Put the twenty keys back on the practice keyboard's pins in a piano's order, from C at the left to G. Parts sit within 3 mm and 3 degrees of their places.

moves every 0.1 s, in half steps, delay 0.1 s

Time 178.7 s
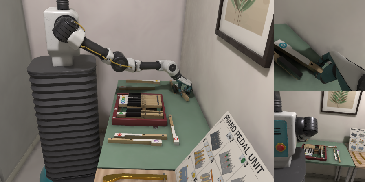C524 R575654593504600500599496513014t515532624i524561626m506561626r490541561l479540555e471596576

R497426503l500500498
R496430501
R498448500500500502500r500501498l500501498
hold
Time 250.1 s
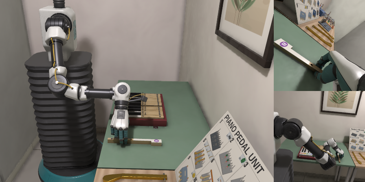C524 R484656471499600496496496400009t515533624i524557625m506557625r490540566l479539559e405609516

Rr500500497
R500490502t501513496i498493497r500500497l501501498
R500482502l500500498
R500462502r500500497l500500498
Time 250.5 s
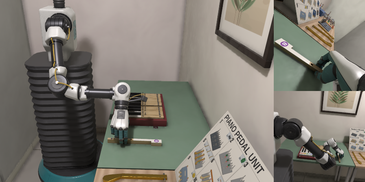C524 R484655471499600496496496400008t515534624i523557625m506557625r490540562l479540556e405609516

R500438502i499494498r500500497l500500498
R500424500
R499428502r500501497l500501498
R499448502
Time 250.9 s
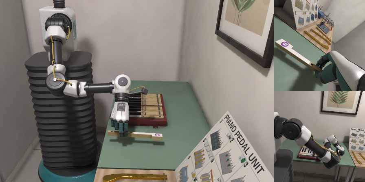C524 R484644471499600496496496400008t515534624i523557625m506557625r490540559l479540553e404604511

R499472502
Rr500501499l500501499
hold
hold
Rr499501499
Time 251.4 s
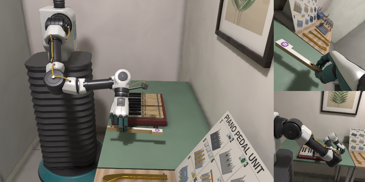C524 R484640471499600496496496400008t515534624i523557625m506557625r490542557l478542552e404600507

R500492502
R501480504
R502466510
R507460521
R512464532
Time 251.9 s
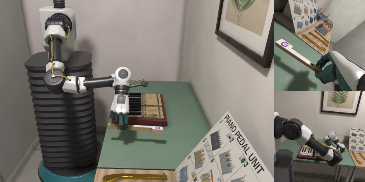C524 R484636472499600496496496400008t515534624i523557625m506557625r490542556l478542551e404599506

R519476543
R521488550
R524496554
R524498554499500502500
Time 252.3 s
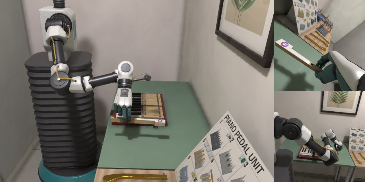C524 R488633480499600496496496400008t515534624i523557625m506557625r490542556l478542551e409604512

R524496554499498502500
R521496552498492500500
R521496552500474500500
R521498552500454500500
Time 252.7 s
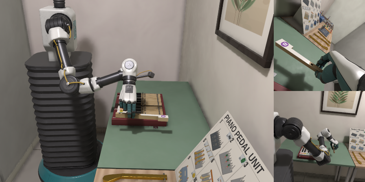C524 R492633490498600495500495400008t515534624i523557625m506557625r490542556l478542551e417612523

R521498552500432500500
R519498553500416500500
R519496553500408500500
R519496553500406500500
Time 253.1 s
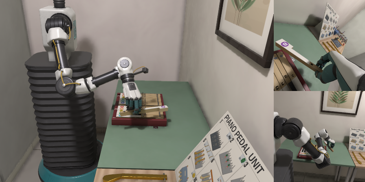C524 R497633500500600495544495410008t515534624i523557625m506557625r490542556l478542551e411614524

R521496552500406500500
R522496554500406500500
R524496554502406500500
R524496554502406500500
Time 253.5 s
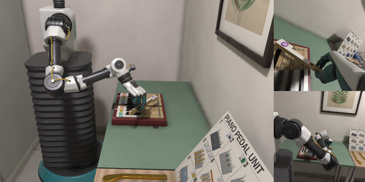C524 R501633509503600495588495453008t515534624i523557625m506557625r490542556l478542551e401606512

R524496554502406500500t500512496r500501500l500500499
R524496554502406500500
R523496552502408500500
R523496552502406500500
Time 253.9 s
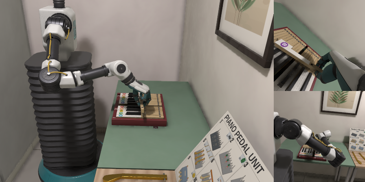C524 R505633519504600497599496513008t514534624i523557625m506557625r490543556l478542551e400596503

R523498552500406500500
R523496552500406500500
R524496554502406500500
R524494554502406500500
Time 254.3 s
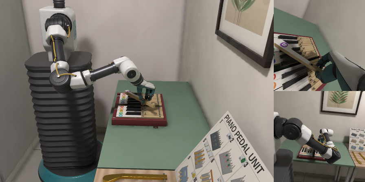C524 R510633529505600500574496568008t514534624i523557625m506557625r490543556l478542551e411599508

R524496554502406500500
R523496550500410498500
R517508541500426498500
R512520532500442500500
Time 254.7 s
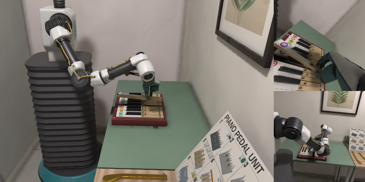C524 R515633538504600504522495597008t514534624i523557625m506557625r490543556l478542551e432604523

R504526517498466500500
R500522508
R496512501
R496504501500500500500
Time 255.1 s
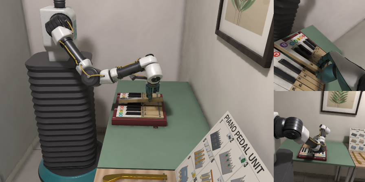C524 R516638542503600505502495600008t514534624i523557625m506557625r490543556l478542551e442603533

hold
hold
hold
R495496503500502500500
R493500506498504500500
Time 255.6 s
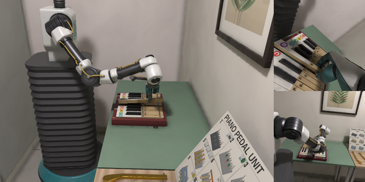C524 R516639542503600505502495600008t514534624i523557625m506557625r490543556l478542551e442604533

R493504504
R497506503
R499506502
R499508502500500498500
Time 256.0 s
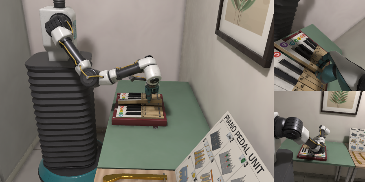C524 R515640542503600504503496600008t514534624i523557625m506557625r490543556l478542551e441605533

R498508500501500496500
R496506501500500494500
R496506501500500494500
R495506503499500494500
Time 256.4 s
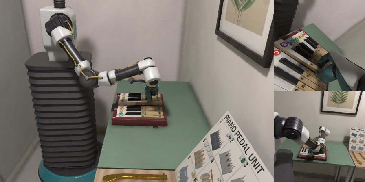C524 R515643542506600504503495600008t514534624i523557625m506557625r490543556l478542551e439605533

R497504503499500494500
hold
R498500500501500496500
R496502501501500496500
